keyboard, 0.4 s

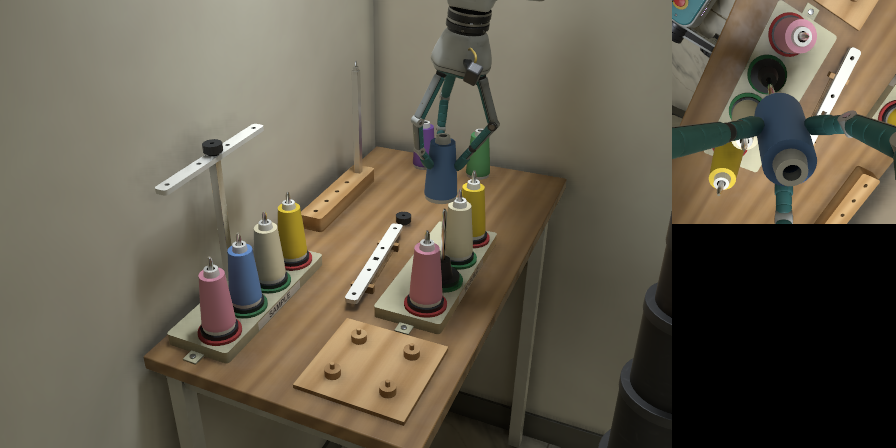R 146 477 1023, -12 99 6, -87 -13 47, 38, tips 0 -24 199, 21 13 199, -23 13 199. Base. Camera 714, -2 50 87, 100 4 0

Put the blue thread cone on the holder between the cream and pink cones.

> d1 f1 s4 x15
